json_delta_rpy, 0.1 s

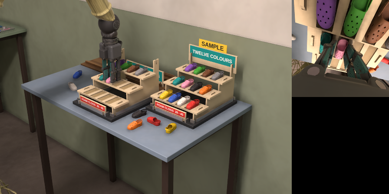R 664 -261 114, 0 0 -100, 11 -99 0, 33. Base. Camera -283 -1617 793, 58 69 -43, 76 -65 -2

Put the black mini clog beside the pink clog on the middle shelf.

{"arm": {"position": {"x": 0.2, "y": -0.9, "z": 7.3}, "grip": 0.37}}
